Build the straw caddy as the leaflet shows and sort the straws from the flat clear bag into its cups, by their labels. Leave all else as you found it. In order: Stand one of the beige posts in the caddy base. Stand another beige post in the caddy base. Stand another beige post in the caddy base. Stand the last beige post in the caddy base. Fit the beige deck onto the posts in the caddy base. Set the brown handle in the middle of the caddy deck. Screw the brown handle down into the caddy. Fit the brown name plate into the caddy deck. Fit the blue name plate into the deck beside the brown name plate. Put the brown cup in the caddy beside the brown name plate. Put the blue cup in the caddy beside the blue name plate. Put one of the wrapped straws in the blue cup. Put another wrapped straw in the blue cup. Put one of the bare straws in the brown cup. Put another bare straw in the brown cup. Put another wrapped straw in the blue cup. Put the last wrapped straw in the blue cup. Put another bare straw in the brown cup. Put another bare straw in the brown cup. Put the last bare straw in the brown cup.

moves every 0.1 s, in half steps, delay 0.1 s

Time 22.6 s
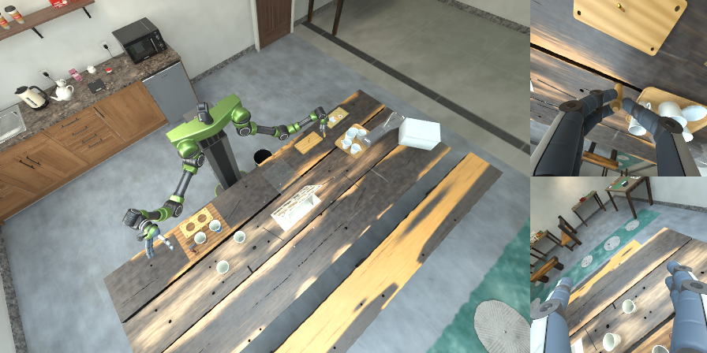C562 R343792299537551422409537481126t500425646i512574647m488574647e319846377 L605903578513596476556513582005t500512644i512490646m488490646e511878554

L444582647532520514500
L444588637532522514500
L450588618528520512500
L460580594521516509500
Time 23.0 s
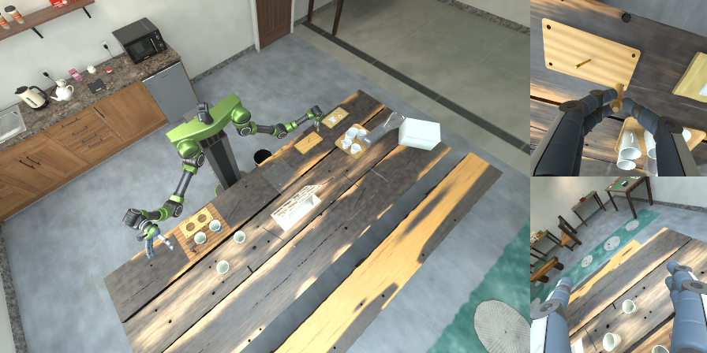C562 R343792299537551422409537481126t500425646i512574647m488574647e319846377 L596916602504600492564504577005t500512644i512490646m488490646e506881561

L474562559514510505500
L485546531
L493528510
hold
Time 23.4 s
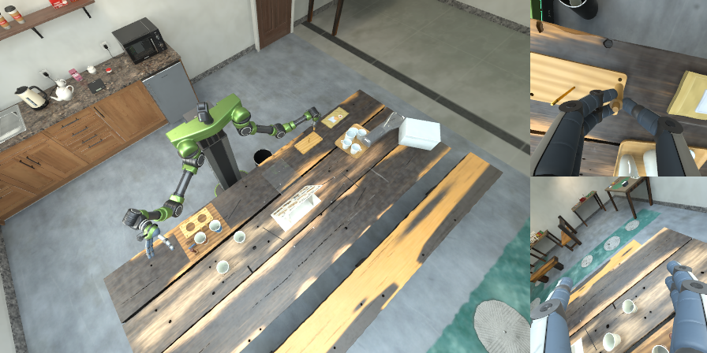C562 R343792299537551422409537481126t500425646i512574647m488574647e319846377 L592926612500600499568501573005t500512644i512490646m488490646e503884564

hold
hold
L498498501
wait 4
L499498498
hold
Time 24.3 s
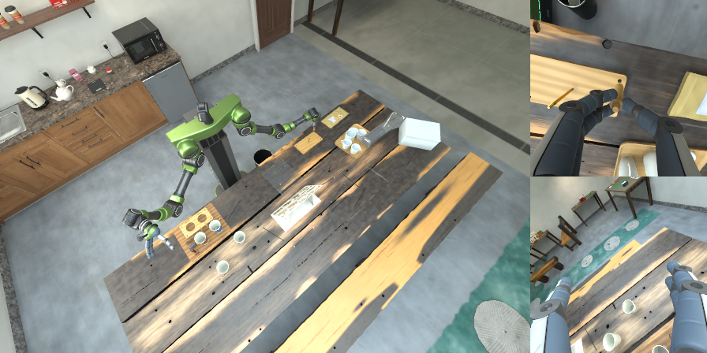C562 R343792299537551422409537481126t500425646i512574647m488574647e319846377 L592927612500600500568500573005t500512644i512490646m488490646e502884564

hold
hold
L500508500500502503500
L503518500499502506500
L507530502498500507500
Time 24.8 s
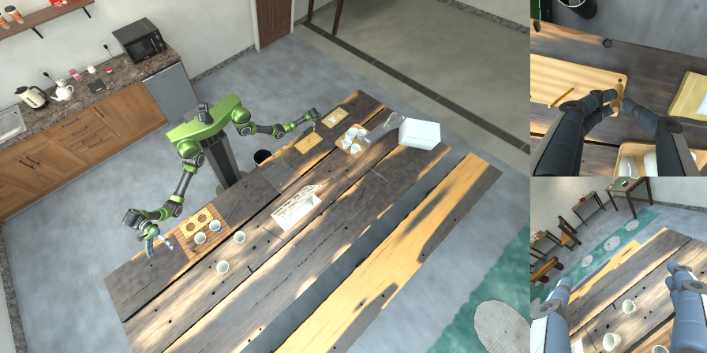C562 R343792299537551422409537481126t500425646i512574647m488574647e319846377 L592927611500600500568500573005t500512644i512490646m488490646e502884564

L508536504496500508500
L508532504496500508500i500519490m500518492
L505524504498500507500
hold
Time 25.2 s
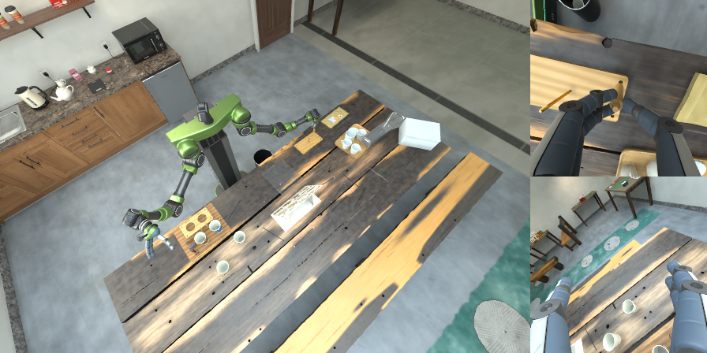C562 R343792299537551422409537481126t500425646i512574647m488574647e319846377 L593932612496600498569504573005t500512644i512490646m488490646e505880565

hold
L498500501
hold
L498500501
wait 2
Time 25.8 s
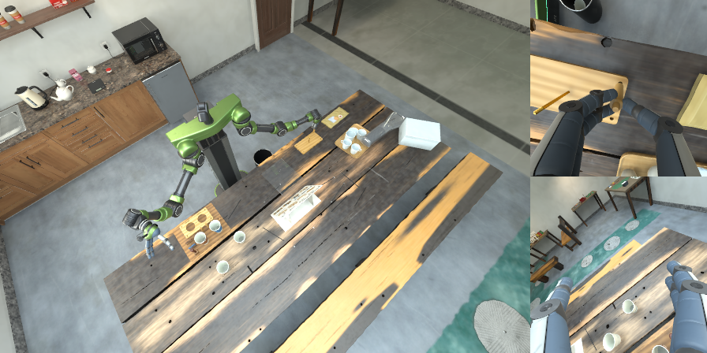C562 R343792299537551422409537481126t500425646i512574647m488574647e319846377 L594935612494600498568506573005t500512644i512490646m488490646e506878565

hold
L498500501
L498504504498500497500
L499508506495500496500
L498512507495500496500
L499512506
L498512504498500497500
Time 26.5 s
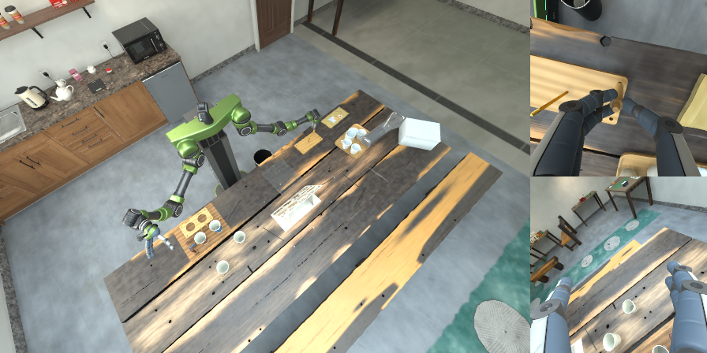C562 R343792299537551422409537481126t500425646i512574647m488574647e319846377 L594936612495600496569506573005t500512644i512490646m488490646e506878566

L498512501
L498512501
L498512501
L498518501
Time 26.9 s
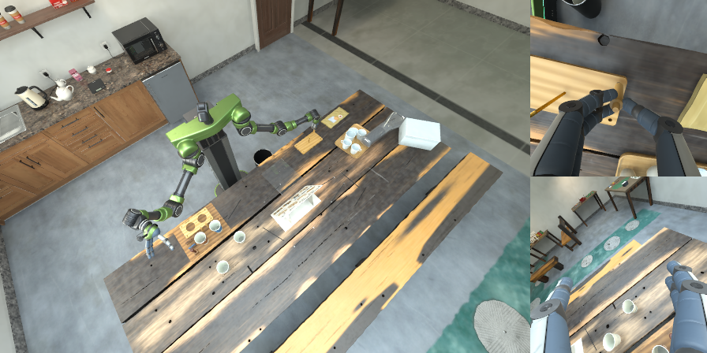C562 R343792299537551422409537481126t500425646i512574647m488574647e319846377 L594937613497600495569506572005t500512644i512490646m488490646e506878566

L498500501
hold
L500500500
hold
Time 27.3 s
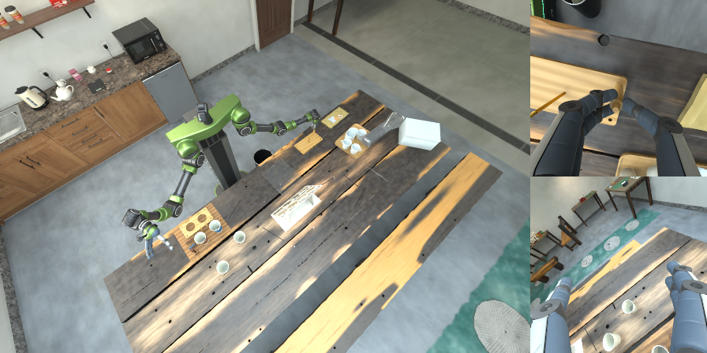C562 R342793299537551422409537481126t500425646i512574647m488574647e319847377 L594937613497600495569506573005t500512644i512490646m488490646e506878567

hold
hold
L497500500
L496500498503500500500
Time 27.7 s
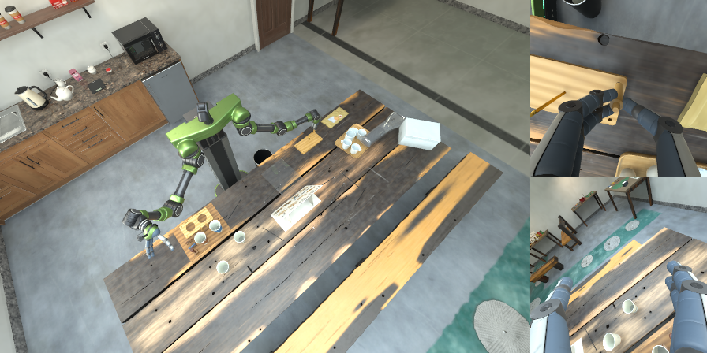C562 R343792299537551422409537481126t500425646i512574647m488574647e319846377 L594937613497600495569506573005t500512644i512490646m488490646e506878567

L495498496504500502500
hold
hold
L500502500
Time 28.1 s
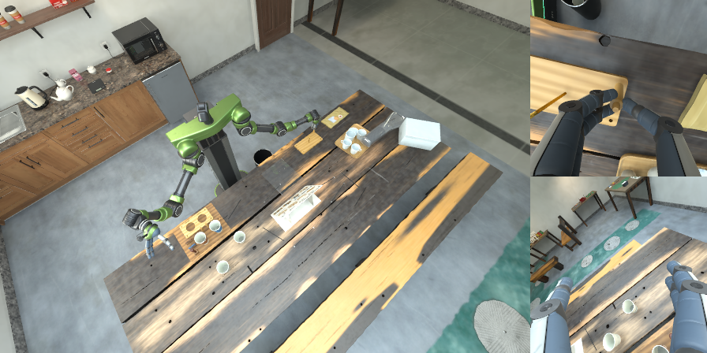C562 R343792299537551422409537481126t500425646i512574647m488574647e319846377 L594937612496600496569506573005t500512644i512490646m488490646e505879566

L498508501
L498512501
L498512501t500482492i500519490
L498514501
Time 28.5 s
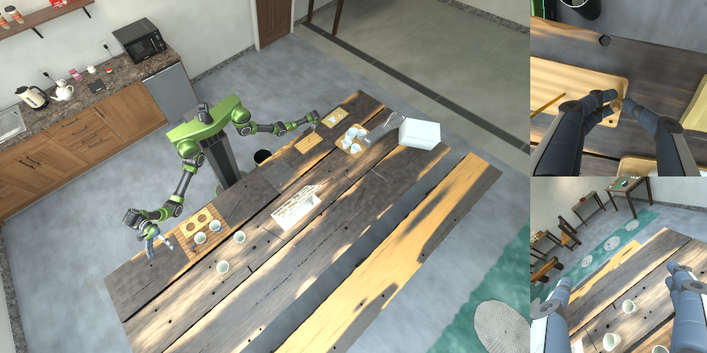C562 R343792299537551422409537481126t500425646i512574647m488574647e319846377 L594938612496600497569505573005t500512644i512490646m488490646e506879566

L498514501
L498514501
L498516501
L498500501
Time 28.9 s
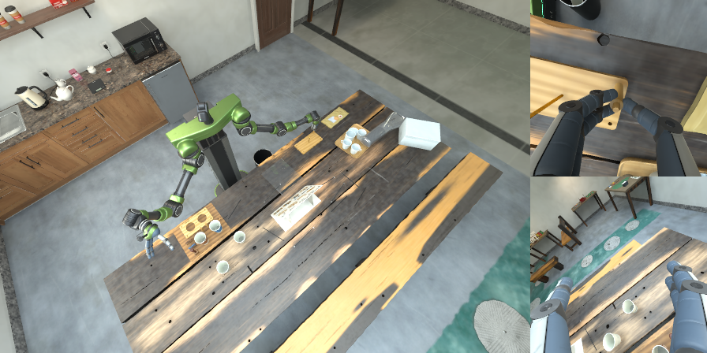C562 R343792299537551422409537481126t500425646i512574647m488574647e319846377 L594940612496600497569505573005t500512644i512490646m488490646e506879566

hold
hold
hold
hold
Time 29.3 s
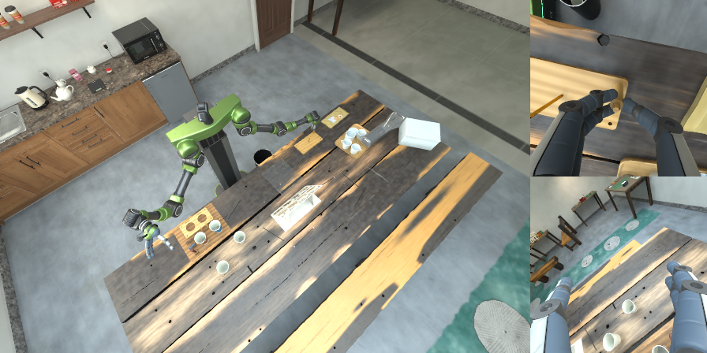C562 R343793299537551422409537481126t500425646i512574647m488574647e319846377 L594940612496600497569505573005t500512644i512490646m488490646e506879566

hold
Lt500484493i500516492m500515493
Lt500493497i500507497m500507497
Lt500501500i500499500m500499500
Lt500502500i500498500m500498500
Lt500503500i500497500m500497500
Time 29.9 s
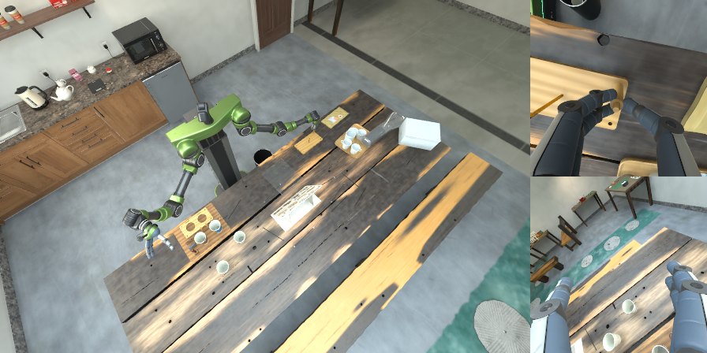C562 R343792299537551422409537481126t500425646i512574647m488574647e319846377 L594940612496600497569505573008t500514645i512489646m488489646e506879566

Lt500503500i500497500m500496500
Lt500508500i500491500m500491500
Lt500508500i500491500m500491500
Lt500505501
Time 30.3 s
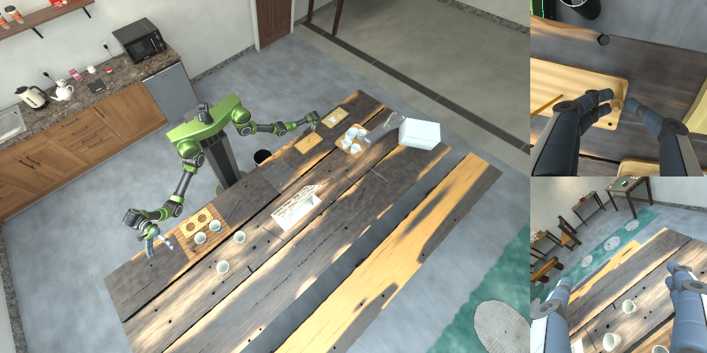C562 R343792299537551422409537481126t500425646i512574647m488574647e319846377 L594940612496600497569505573021t500520645i512483646m488482646e506879566

Li500497501m500497501
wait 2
L498496501
L498484501
L497468500
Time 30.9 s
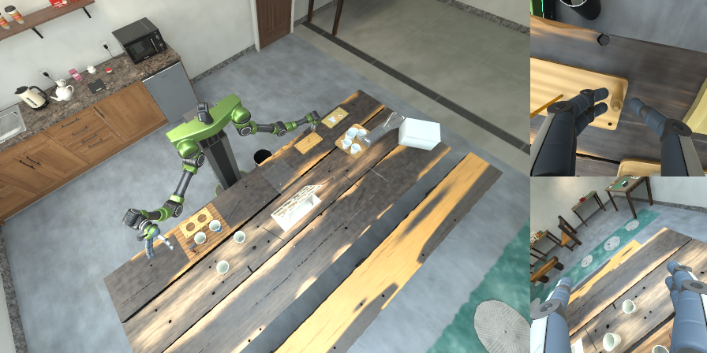C562 R343792299537551422409537481126t500425646i512574647m488574647e319846377 L594940612496600497569505573029t500523646i512478647m488478647e506879566

L494448492503502498500
L487432479505502496500
L475430449506504498500
L457438415506506501500
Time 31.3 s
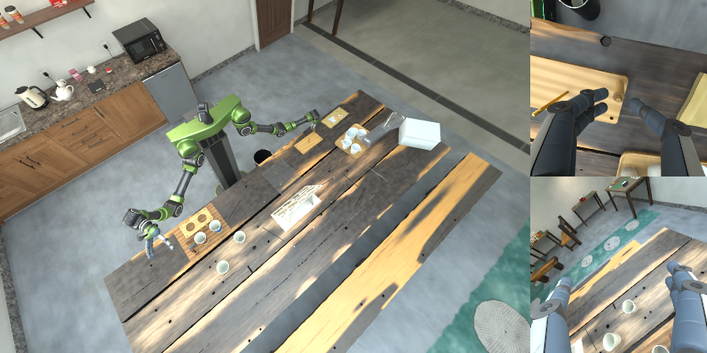C562 R343792299537551422409537481126t500425646i512574647m488574647e319846377 L594935612496600498569504572029t500523646i512478647m488478647e504881564

L443456381504508502500
L430472360501508502500
L424488355500510500500
L422498359499510498500
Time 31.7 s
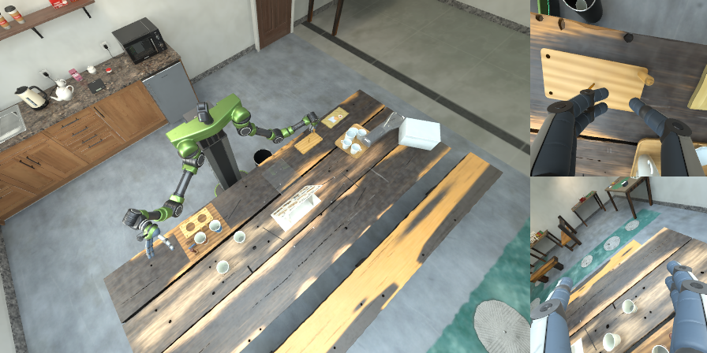C562 R343792299537551422409537481126t500425646i512574647m488574647e319846377 L587926598497600501571501570029t500523646i512478647m488478647e497893555

L432504384499508498500
L446506413497506500500
L467506448
hold
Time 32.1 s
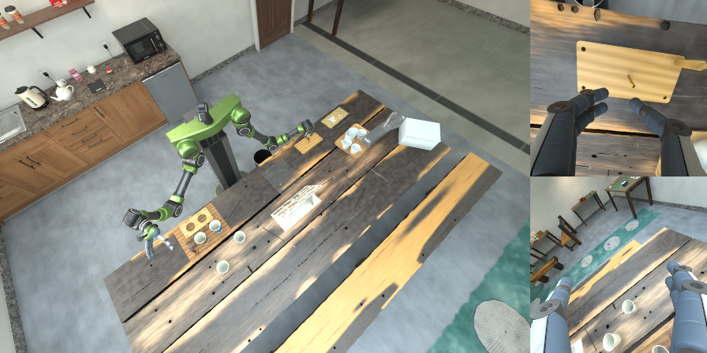C562 R343793299537551422409537481126t500425646i512574647m488574647e319846377 L575925575499600502575500566029t500523646i512478647m488478647e485904545

L494502492
hold
hold
hold
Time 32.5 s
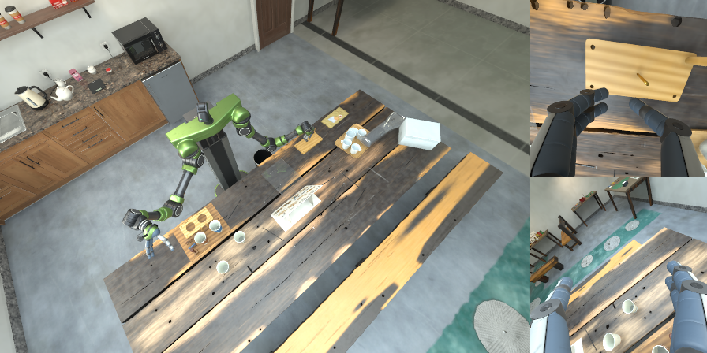C562 R343793299537551422409537481126t500425646i512574647m488574647e319846377 L573925572499600501575501566029t500523646i512478647m488478647e484906544

hold
hold
L499500506
hold
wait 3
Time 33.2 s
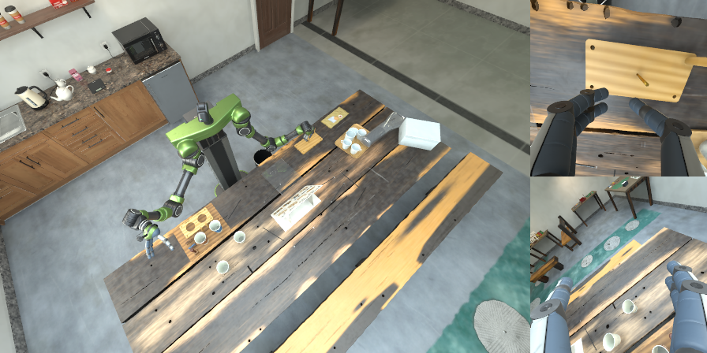C562 R343793299537551422409537481126t500425646i512574647m488574647e319846377 L573925572498600501575501566029t500523646i512478647m488478647e484906544

B500498500
B500492500
L498500501 B501485500
B501478500
B502471500
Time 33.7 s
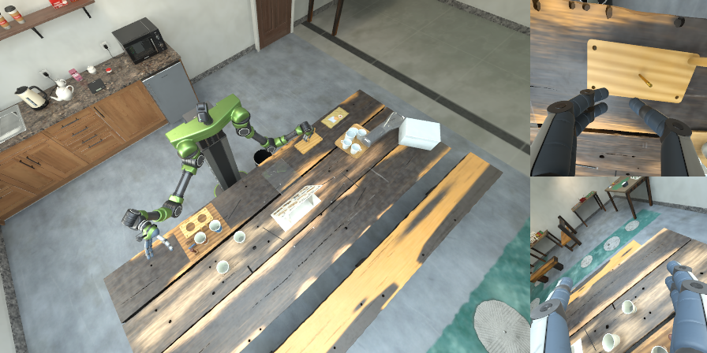C562 R341792298537551422409537481126t500425646i512574647m488574647e317846375 L571926571498600500575501566029t500523646i512478647m488478647e482906542

B502464499
B502458499
B502452500
B502447500
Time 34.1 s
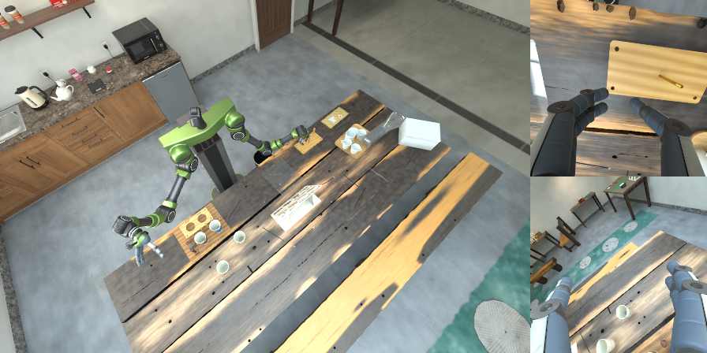C562 R330792288537551422409537481126t500425646i512574647m488574647e306846366 L560926561498600501576501566029t500523646i512478647m488478647e471906532

B503443499
B503439499
B503434500
B503431500
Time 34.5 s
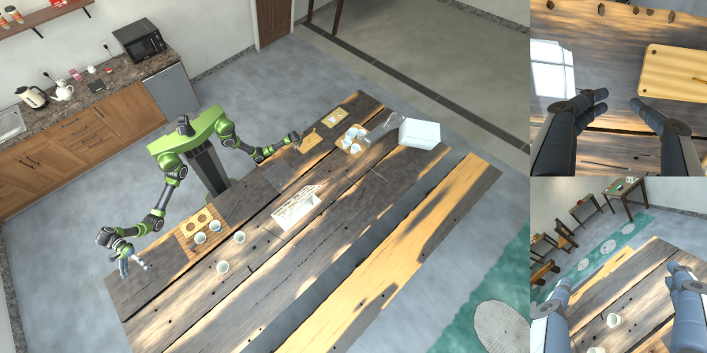C562 R312792273537551422409537481126t500425646i512574647m488574647e288846351 L543926545498600500576501565029t500523646i512478647m488478647e454906517

B504429499
B504427499
B503425499
B503425499
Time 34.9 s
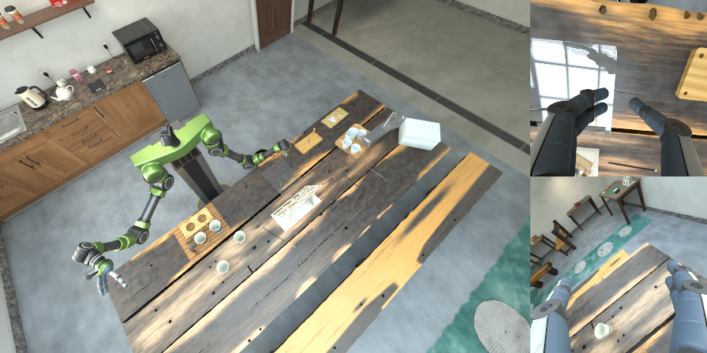C562 R290792253537551422409537481126t500425646i512574647m488574647e266846331 L521926525498600501576501565029t500523646i512478647m488478647e432906497

B504425499
B504426499
B503428499
B503430499
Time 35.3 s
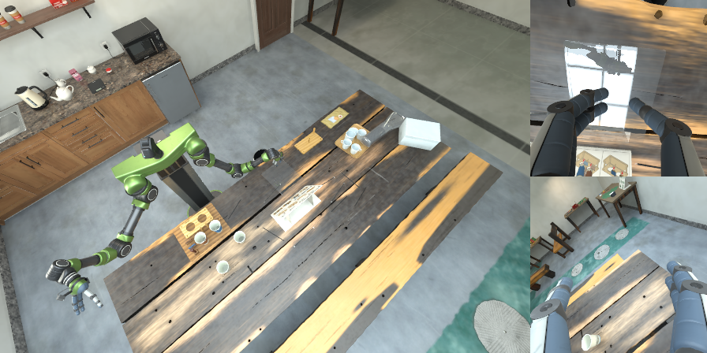C562 R266793232536551422409537482126t500425646i512574647m488574647e243846311 L498925504498600501576501565029t500523646i512478647m488478647e409906477

B503432500
B503436500
B503440499
B503445499
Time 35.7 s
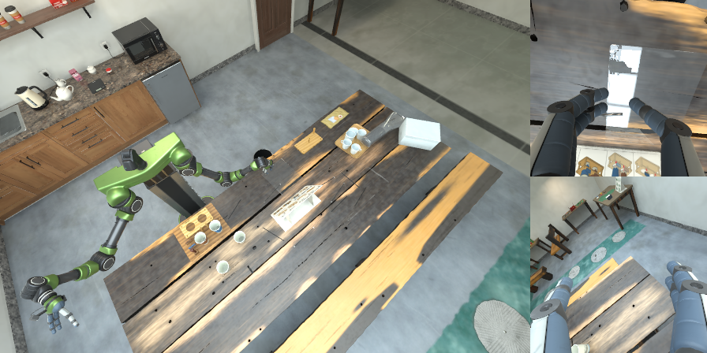C562 R244793214536551422409537482126t500425646i512574647m488574647e221846293 L476925486498600501576501565029t500523646i512478647m488478647e388906458

B503450500
B502456500
B502461499
B502467499
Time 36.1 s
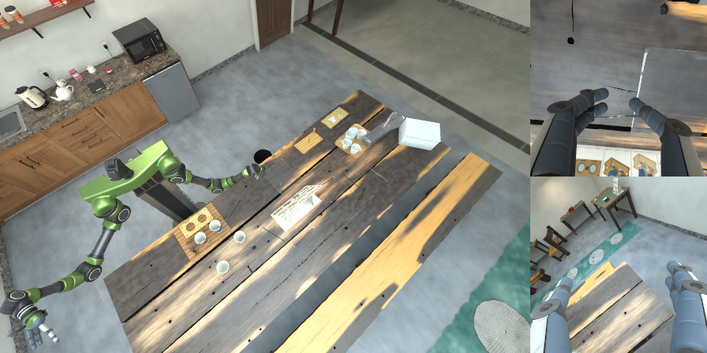C562 R228793200536551422409537482126t500425646i512574647m488574647e205846279 L461925471498600501576501565029t500523646i512478647m488478647e372906444

B501474500
B501481500
B500488500
hold
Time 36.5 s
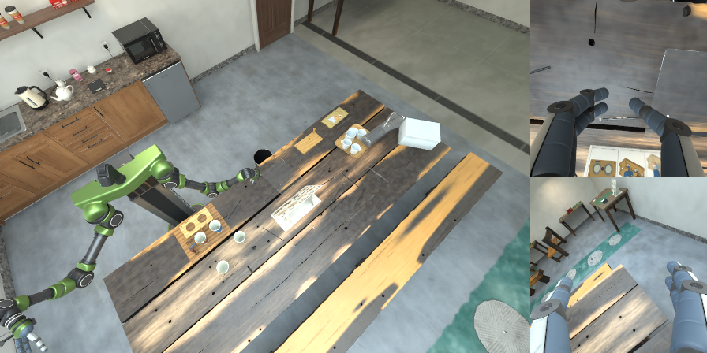C562 R219793192536551422409537482126t500425646i512574647m488574647e196846271 L452925463499600501576501565029t500523646i512478647m488478647e363906436

hold
B501499500
B501498500
B500497500
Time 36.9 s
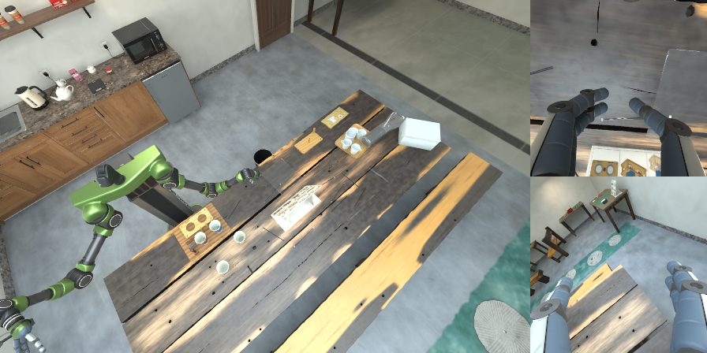C562 R218792192536551422409537482126t500425646i512574647m488574647e195846270 L451926463498600501576501565029t500523646i512478647m488478647e362906435

B500496500
B500494500
B500493500
B500493500
